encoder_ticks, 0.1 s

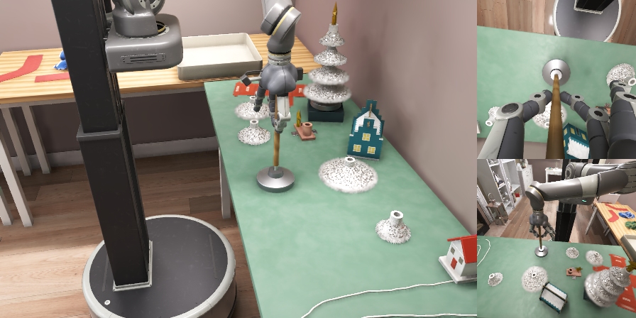R joints -32 81 -79 129 63 90 143, 405 -213 206, 0 0 -100, -7 100 0, 12, tips 0 -19 176, 30 104 172, 0 16 178, -30 94 176. Torso joints 897. Camera 147 -1252 793, 12 83 -55, 99 -15 -2
1683,2966,1145,3517,2761,3077,3675,12,0,-19,176,30,104,172,0,16,178,-30,94,176,897

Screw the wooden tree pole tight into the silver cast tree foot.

1684,2949,1149,3517,2757,3059,3604,15,0,-22,176,30,100,176,0,18,178,-30,94,176,897
